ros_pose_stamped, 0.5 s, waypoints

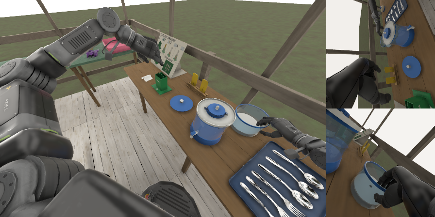R 557 -289 89, 41 24 -88, 76 44 47, 22, tips 15 29 124, 21 65 125, 4 65 125, -12 66 122, -27 67 109. L 549 287 332, 60 -3 -80, 4 100 0, 45, tips 15 -6 125, 15 -87 126, 6 -44 74, -10 -41 65, -22 -39 60. Base. Head 24 45. Camera 96 33 575, 60 29 -75, 40 -91 -3
right_pose: {position: {x: 0.5567, y: -0.2894, z: 0.0889}, orientation: {x: 0.483, y: 0.841, z: 0.212, w: 0.122}}
right_gripper: {position: 0.0218}
right_thumb: {thumb_x: 0.0149, thumb_y: 0.0285, thumb_z: 0.1243}
right_index: {index_x: 0.0212, index_y: 0.0653, index_z: 0.1254}
right_middle: {middle_x: 0.0042, middle_y: 0.0653, middle_z: 0.1253}
right_ring: {ring_x: -0.0121, ring_y: 0.0656, ring_z: 0.1220}
right_little: {little_x: -0.0274, little_y: 0.0674, little_z: 0.1092}
left_pose: {position: {x: 0.5494, y: 0.2871, z: 0.3317}, orientation: {x: 0.020, y: 0.947, z: -0.008, w: 0.319}}
left_gripper: {position: 0.0445}
left_thumb: {thumb_x: 0.0154, thumb_y: -0.0059, thumb_z: 0.1247}
left_index: {index_x: 0.0148, index_y: -0.0872, index_z: 0.1257}
left_middle: {middle_x: 0.0062, middle_y: -0.0437, middle_z: 0.0739}
left_ring: {ring_x: -0.0098, ring_y: -0.0407, ring_z: 0.0654}
left_little: {little_x: -0.0217, little_y: -0.0386, little_z: 0.0597}
base: {forward: 0.0000, left: 0.0000, turn_left: 0.000}
head: {pan: 0.417, tilt: 0.786}

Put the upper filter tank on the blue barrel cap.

right_pose: {position: {x: 0.5562, y: -0.2904, z: 0.0894}, orientation: {x: 0.481, y: 0.843, z: 0.210, w: 0.119}}
right_gripper: {position: 0.0032}
right_thumb: {thumb_x: 0.0150, thumb_y: 0.0375, thumb_z: 0.1244}
right_index: {index_x: 0.0213, index_y: 0.0545, index_z: 0.1255}
right_middle: {middle_x: 0.0042, middle_y: 0.0550, middle_z: 0.1254}
right_ring: {ring_x: -0.0121, ring_y: 0.0558, ring_z: 0.1220}
right_little: {little_x: -0.0278, little_y: 0.0574, little_z: 0.1094}
left_pose: {position: {x: 0.5493, y: 0.2877, z: 0.3316}, orientation: {x: 0.019, y: 0.948, z: -0.006, w: 0.318}}
left_thumb: {thumb_x: 0.0154, thumb_y: -0.0067, thumb_z: 0.1246}
left_index: {index_x: 0.0148, index_y: -0.0877, index_z: 0.1257}
left_middle: {middle_x: 0.0062, middle_y: -0.0438, middle_z: 0.0738}
left_ring: {ring_x: -0.0099, ring_y: -0.0408, ring_z: 0.0647}
left_little: {little_x: -0.0215, little_y: -0.0386, little_z: 0.0597}
base: {forward: 0.0000, left: 0.0001, turn_left: 0.000}
